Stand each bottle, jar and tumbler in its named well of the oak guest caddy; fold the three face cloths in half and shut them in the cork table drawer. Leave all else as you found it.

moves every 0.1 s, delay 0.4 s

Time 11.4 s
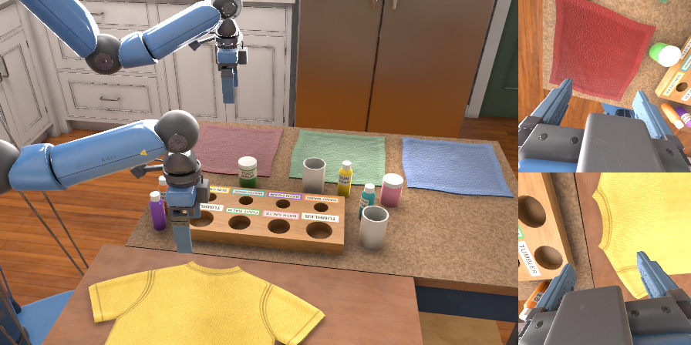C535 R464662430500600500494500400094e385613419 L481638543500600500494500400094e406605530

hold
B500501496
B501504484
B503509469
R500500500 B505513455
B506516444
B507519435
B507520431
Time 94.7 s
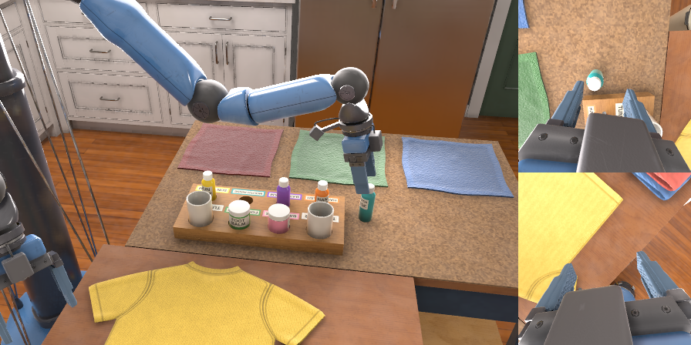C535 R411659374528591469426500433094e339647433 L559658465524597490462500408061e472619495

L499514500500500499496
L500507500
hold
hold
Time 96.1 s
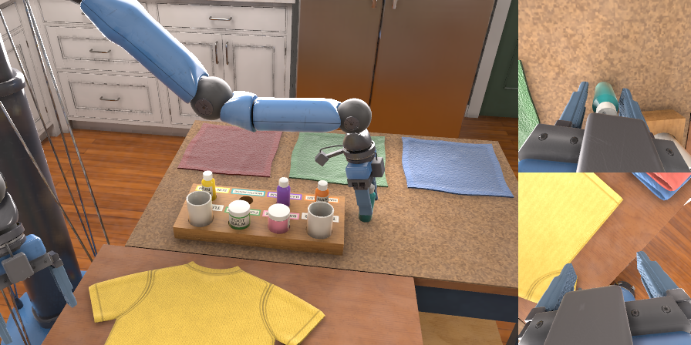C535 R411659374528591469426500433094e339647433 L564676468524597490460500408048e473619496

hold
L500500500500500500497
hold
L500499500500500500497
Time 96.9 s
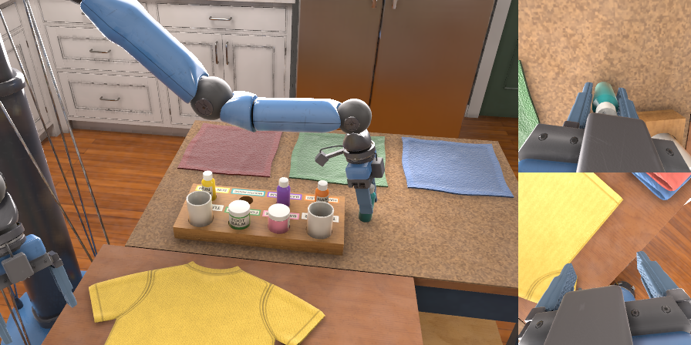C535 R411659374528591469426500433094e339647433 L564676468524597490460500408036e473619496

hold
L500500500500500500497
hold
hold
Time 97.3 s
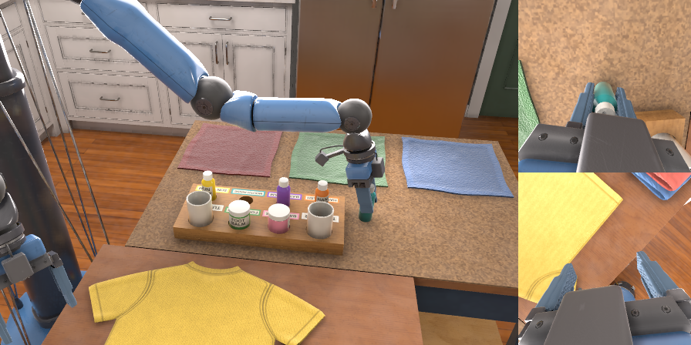C535 R411659374528591469426500433094e339647433 L564676468524597490460500408032e473618496

R500498500 L500498500
R500493500e500493500 L500493500e500493500
R500486500e500485500 L500486500500500500497e500485500
R499480500e500480500 L500479501e501480500
R499475500e502479499 L499474501e500479500
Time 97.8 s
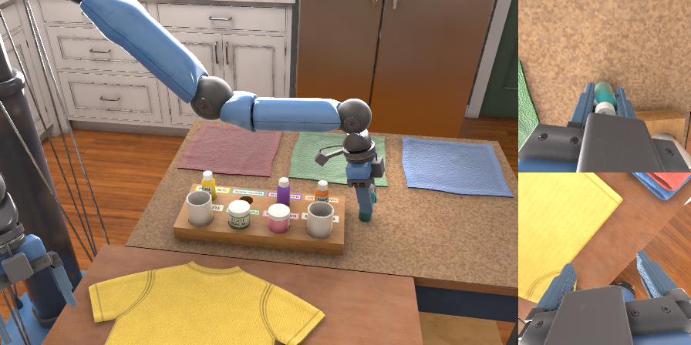C535 R411659374528591469426500433094e339647433 L564676468524597490460500408031e473619496

R500473500e503478498 L499472500e500479500
R500477501e501479499 L499477500e500479500
R500481500e499480501 L500480500e500479500
R500480500e500480500 L500479500e501479500
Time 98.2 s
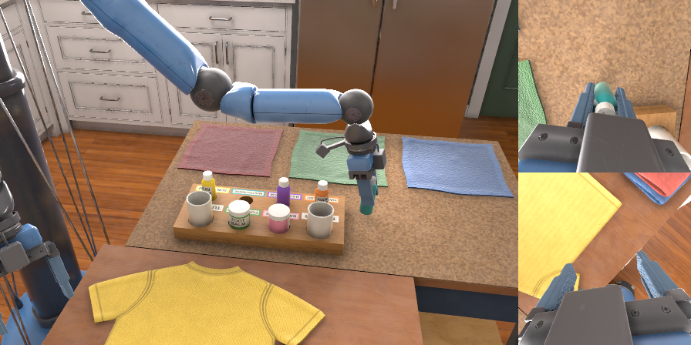C535 R411651374528591469426500433094e339641433 L564669468524597490460500408031e473613496

R499480500e500480500 L500479500e500479500
R499480500e500480500 L500480500e500479500
R499480500e500480500 L500480500e500480500
R500480500e500480500 L499480500e500480500
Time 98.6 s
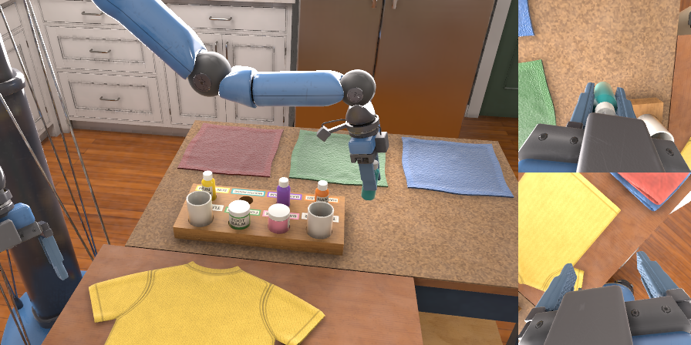C535 R411641374528591469426500433094e340632433 L564659468524597490460500408031e473604496

R500483500e499480501 L499482500e500480500
R500488500e497482502 L500488500e500481500
L500495500
hold
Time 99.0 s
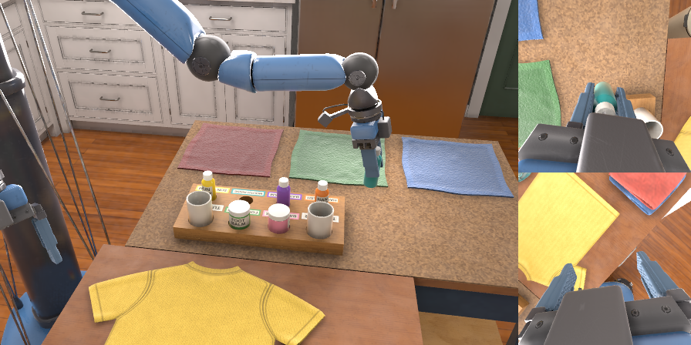C535 R411632374528591469426500433094e340623433 L564650468524597490460500408031e473595496

hold
hold
hold
L493498501
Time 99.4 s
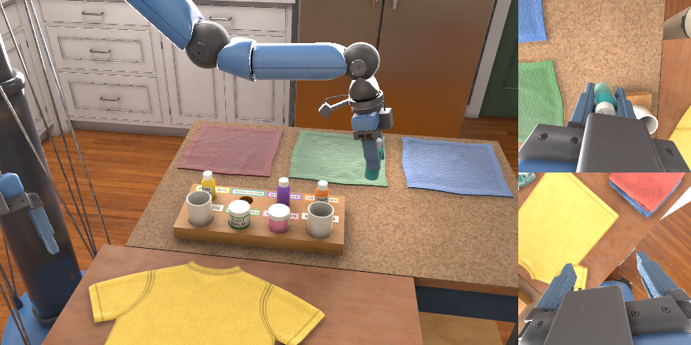C535 R411628374528591469426500433094e339616433 L564646468524597490460500408031e473588496

L485498502500499500500
L477499503
L471499504500498500500
L464500504500498500500
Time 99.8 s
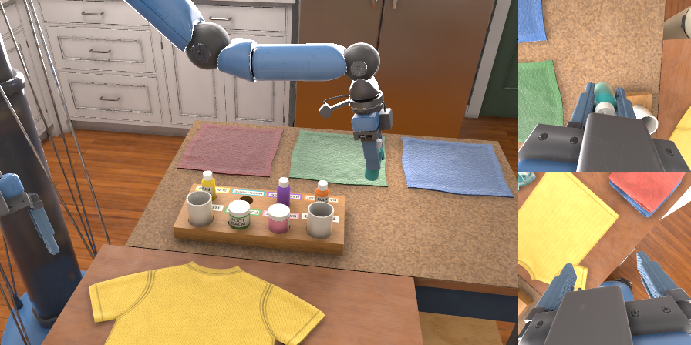C535 R411628374528591469426500433094e339616433 L564646468524597490460500408031e473588496

L459500504500498500500
L455500505500497500500
L453499505500497501500
L453500505500498501500
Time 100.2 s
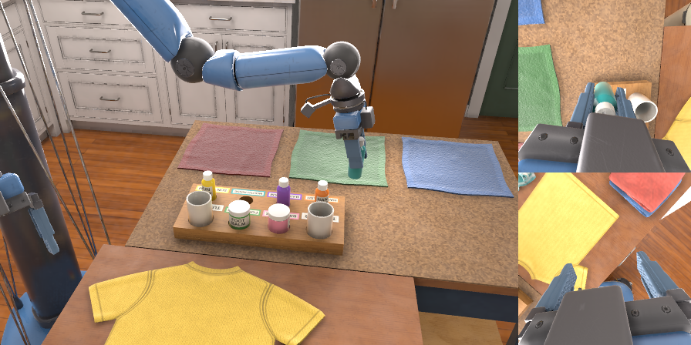C535 R411628374528591469426500433094e339616433 L553646470524597490462500407031e464597497

L453500505500498500500
L453500505500497500500
L453500505500497501500
L453500505500497501500
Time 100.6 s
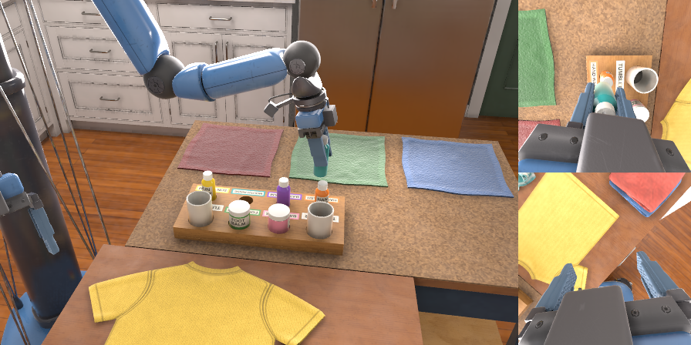C535 R411628374528591469426500433094e339616433 L535646471525597491466500406031e447608501

L454501505
L456507505500498500500
L460515504500497501500
L474526503
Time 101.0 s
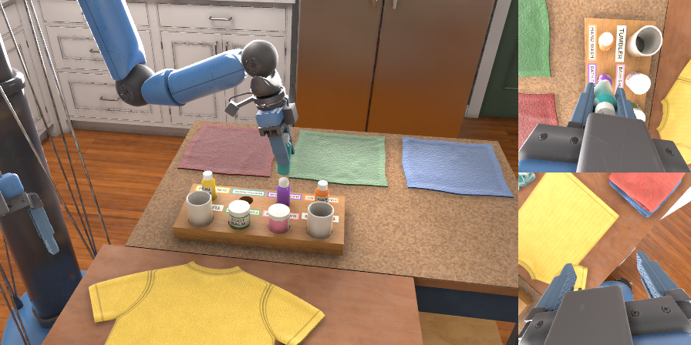C535 R411628374528591469426500433094e339616433 L512646474525597492470500405031e429615506

L489534502
L497533501500500500500
L500527500
L500519499
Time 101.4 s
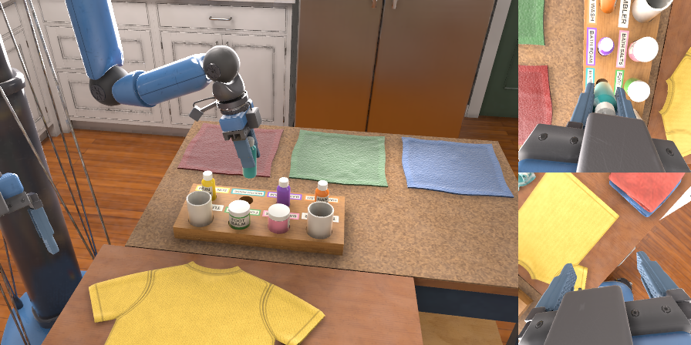C535 R411628374528591469426500433094e339616433 L494650476525597493473500404031e412617512

L499513500
L499506500
hold
hold
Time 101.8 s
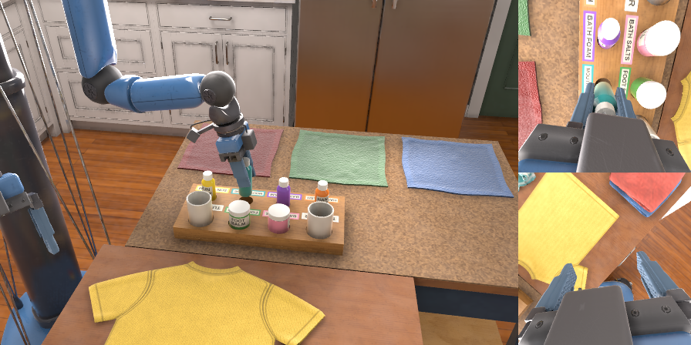C535 R411628374528591469426500433094e339616433 L492664476525597493474500404031e406617515

hold
L500500501
L500501501
L500502500
L500503500
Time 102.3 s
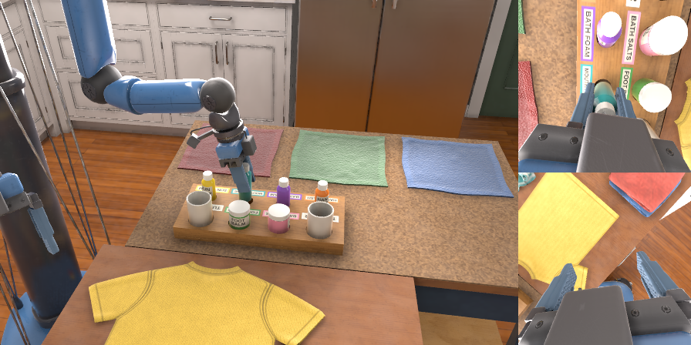C535 R411628374528591469426500433094e339616433 L492666476525597493474500404031e406617515

L500504500
L500505500
L500505500
L500505500
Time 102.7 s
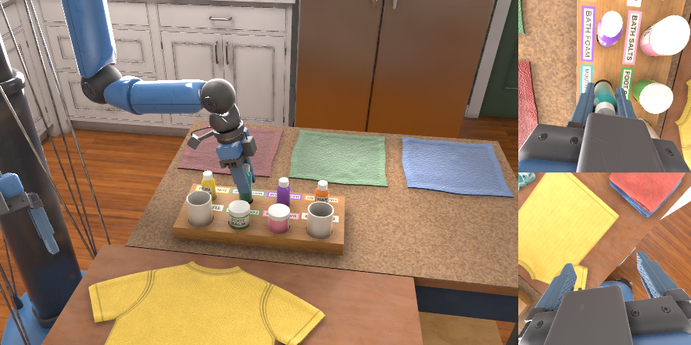C535 R411628374528591469426500433094e339616433 L492667476525597493474500404031e406617515

L500505501
L500504500
L500504500
L500505500
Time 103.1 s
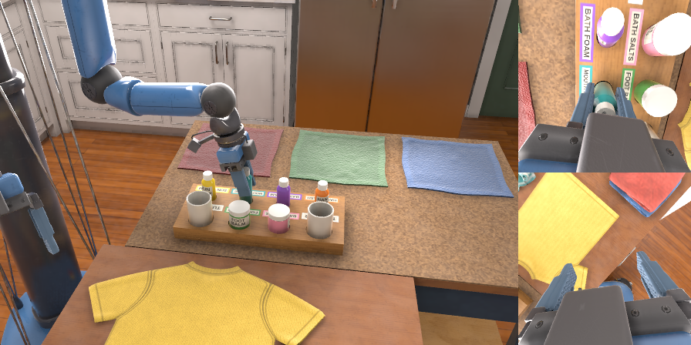C535 R411628374528591469426500433094e339616433 L492670476525597493474500404031e406617515

L500505500
L500505500
L500504500
L500504500
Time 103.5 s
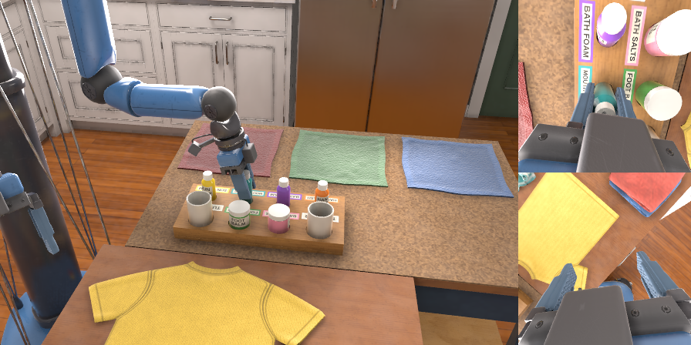C535 R411628374528591469426500433094e339616433 L493672476525597493474500404031e406617515

L499504500
hold
L500499500
hold
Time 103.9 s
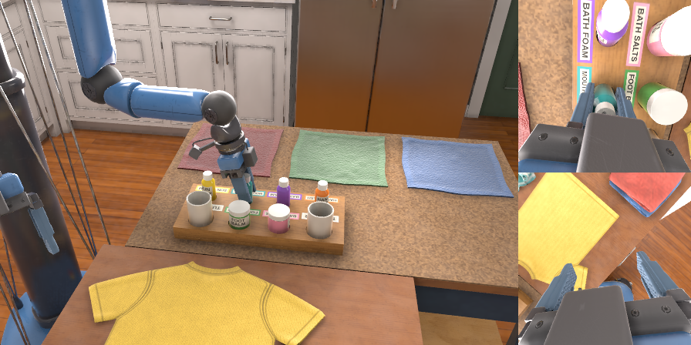C535 R411628374528591469426500433094e339616433 L493674476525597493474500404031e406617515

L500500500
hold
hold
hold
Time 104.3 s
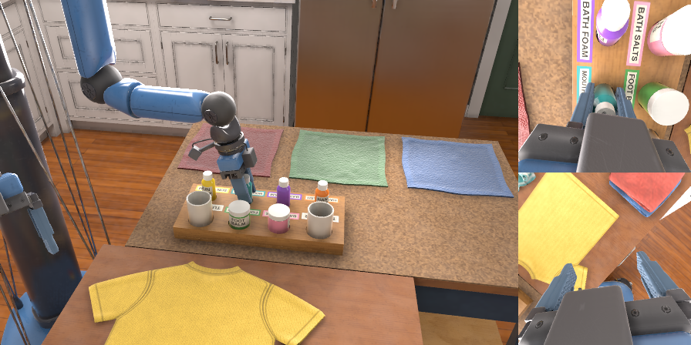C535 R411628374528591469426500433094e339616433 L493674476525597493474500404031e406617515

L500500500500500500519
hold
hold
hold
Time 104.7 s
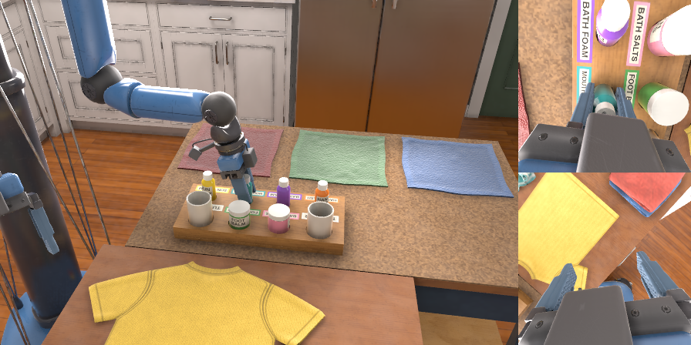C535 R411628374528591469426500433094e339616433 L493674476525597493474500404031e406617515

hold
hold
hold
hold
L500493501
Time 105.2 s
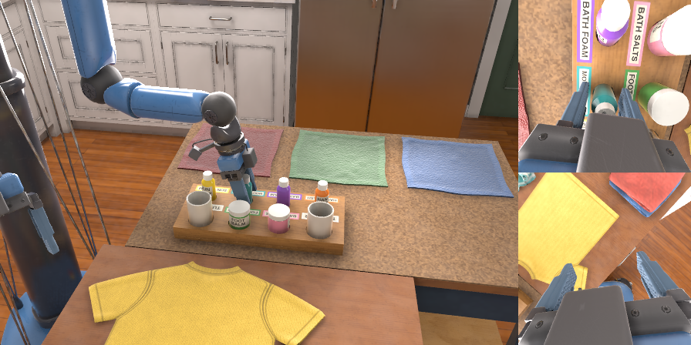C535 R411628374528591469426500433094e339616433 L493674476525597493474500404050e406617515

L500485501
L499478500
L499472500
L500465501
L500460503
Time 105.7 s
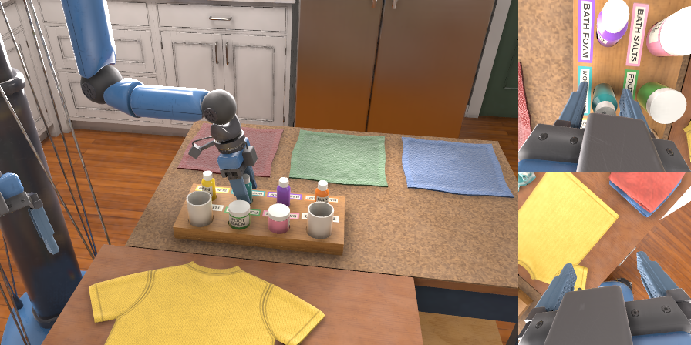C535 R411628374528591469426500433094e339616433 L493672476525597493474500404050e406617515

L499460507
L499463510
L499469511
L499476510
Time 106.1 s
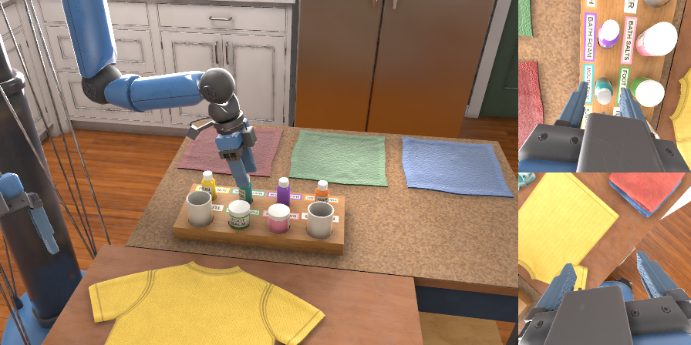C535 R411628374528591469426500433094e339616433 L492661476525597493474500404050e406617515

L499483508
L499488505
L500494502
hold
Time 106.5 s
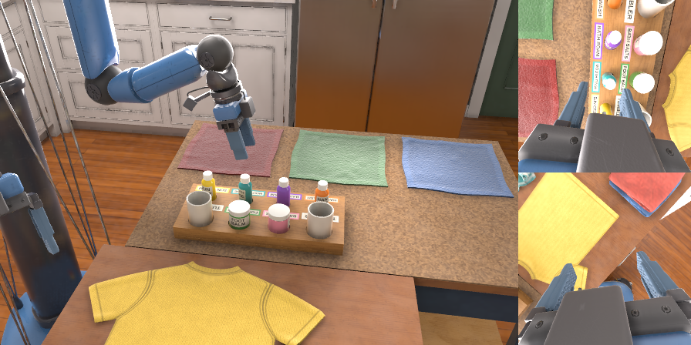C535 R411628374528591469426500433094e339616433 L492644481525597493473500404050e409617513

L500500500
hold
hold
B498502500
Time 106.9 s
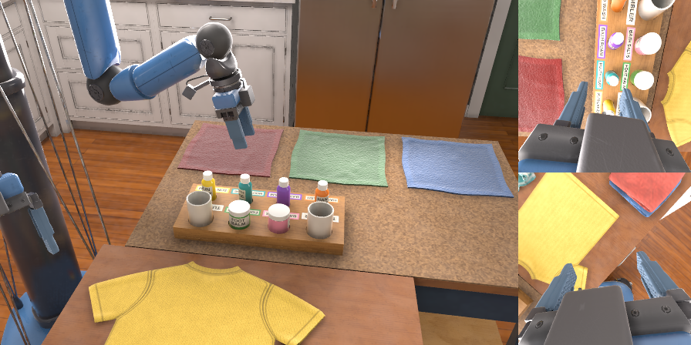C535 R411628374528591469426500433094e339616433 L492639483525597493473500404050e410617513

B494505499
B490508499
B486511498
B482514498
B478517497
B475520497
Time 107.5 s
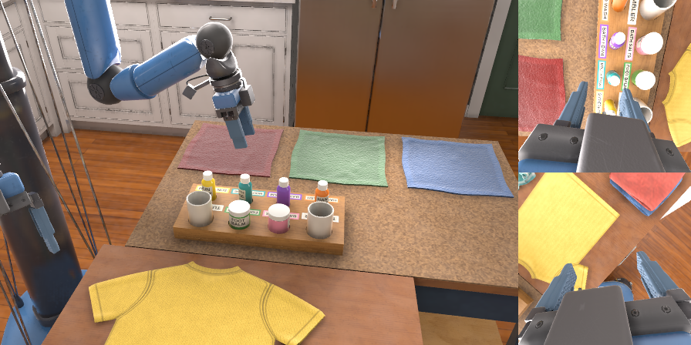C535 R410629375528591469426500433094e339616435 L492639484525597493473500404050e410617514

B472523496
B469525496
B466527496
B464529496
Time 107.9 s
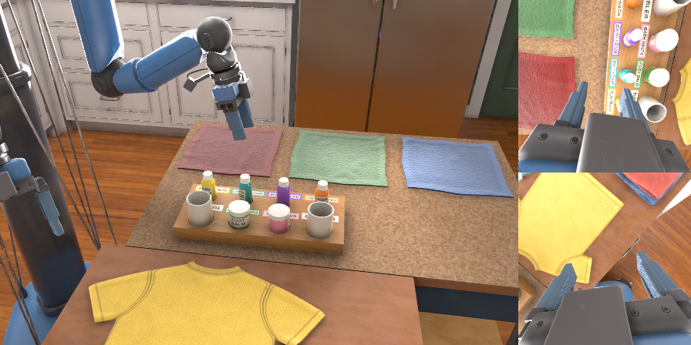C535 R409628386528591468425500434094e338616444 L491639494525597493473500404050e409617524

B461531495
B460532495
B459533495
B458534494
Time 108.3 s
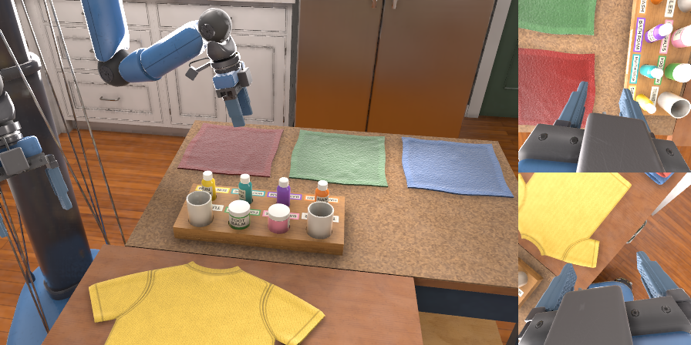C535 R407628403528591468424500435094e337616462 L490639510525597493471500404050e409617540

B456534494
B456534494
B457535495
B458534495
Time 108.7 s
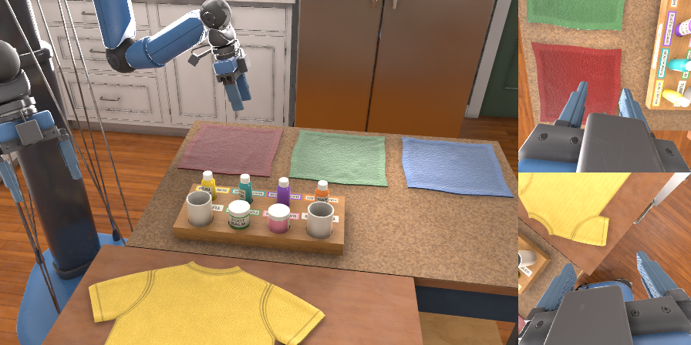C535 R404628426527591468423500436094e335616485 L489639531525597492470500405050e409617562

B458533495
B460532495
B462531495
B464529495
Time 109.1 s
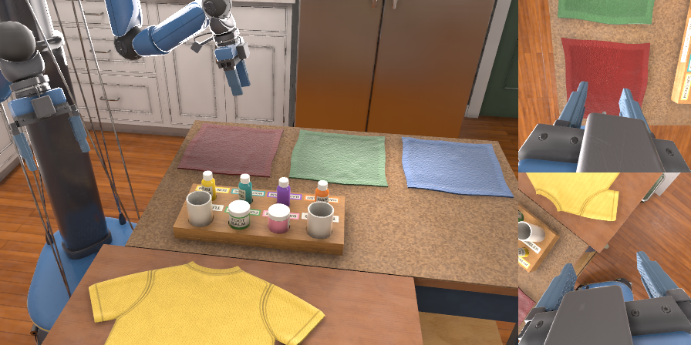C535 R401628450527591467422500437094e333616510 L488639554525597492468500405050e408617586

B465527495
B468526496
B471523497
B475520497
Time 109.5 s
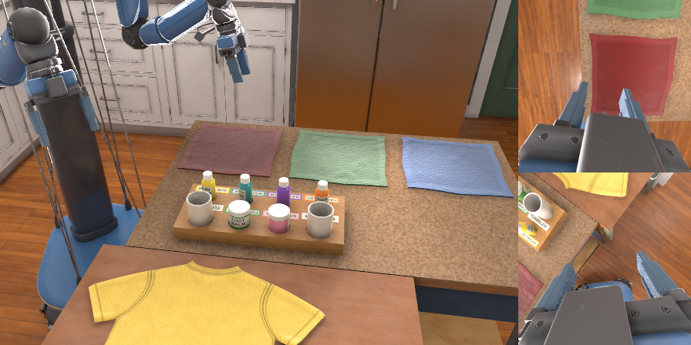C535 R400628471526591467421500438094e333616533 L488639574524597491467500406050e409617608

B478517497
B482515497
B486512498
B490508499
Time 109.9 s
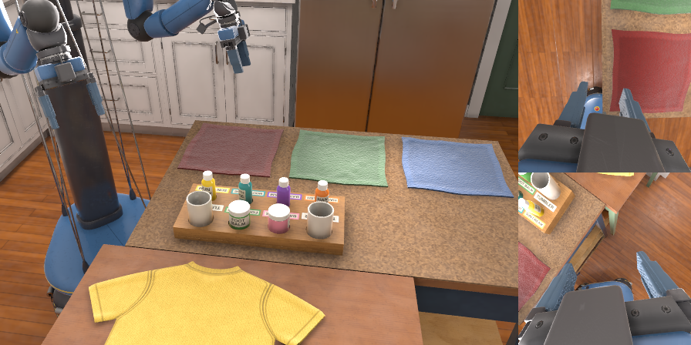C535 R398628489526591466420500439094e332616551 L488639590524597491466500406050e409617625

B493505500
hold
B499503499
B499507497
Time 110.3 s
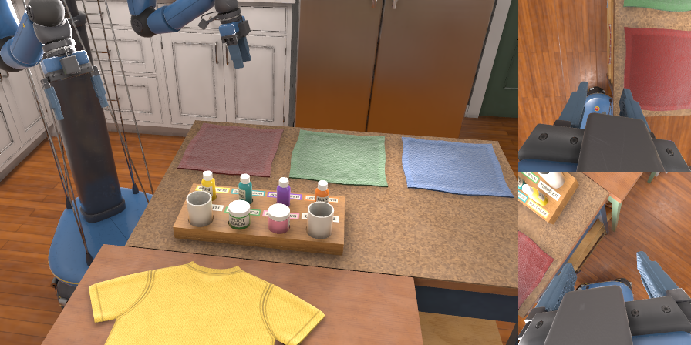C535 R398628498526591466420500440094e332616562 L488639599524597491465500406050e409617635

B496513495
B494519494
B493524493
B492529491
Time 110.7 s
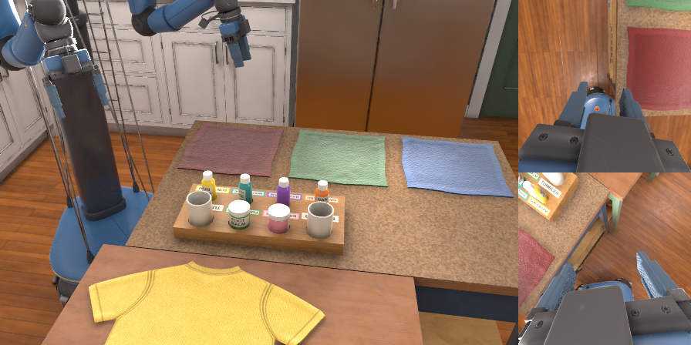C535 R398628499526591466420500440094e332616565 L488639600524597491465500406050e410617638

B491533489
B490537488
B490540487
B489543486
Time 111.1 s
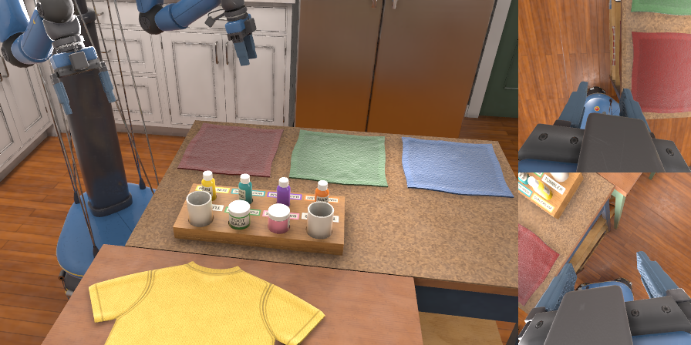C535 R401628506525591466419500442094e336616571 L493639605524597490463500407050e415617643

B488545485
B487548485
B486549484
B486550483
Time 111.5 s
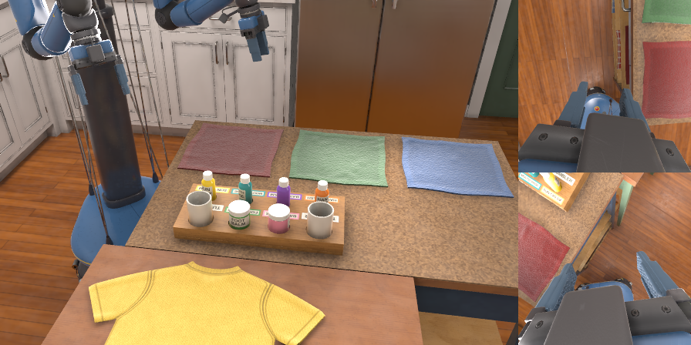C535 R407628517524591465417500445094e344616585 L504639613524597490459500409050e426617654

B487550483
B487550484
B487549484
B487548485
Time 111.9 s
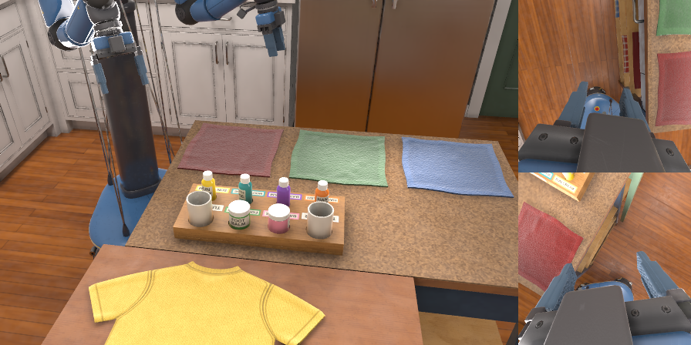C535 R415628530522591464414500448094e356616602 L515639622523597489456500410050e441617667

B488546485
B489543486
B489539487
B490536488
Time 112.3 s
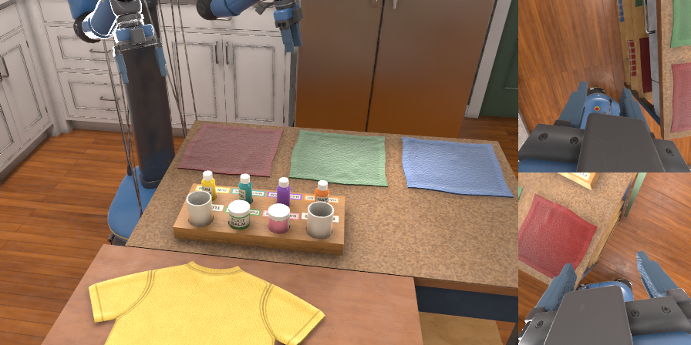C535 R425628545520591463412500453094e369616620 L529639631522597487451500413050e457617680

B491532489
B493528491
B494523493
B495518494
